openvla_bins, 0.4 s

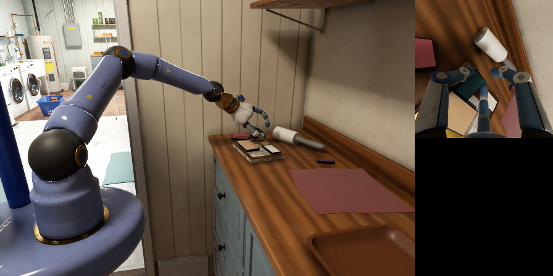R 211 -34 1078, 76 51 41, 52 -9 -85, 35, tips 0 -27 146, 19 11 145, -24 13 147. Base. Camera 409, -2 -94 -34

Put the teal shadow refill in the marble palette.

130 134 129 125 122 128 35 128 128 128 128 128 128 128 128 128 128 128 128
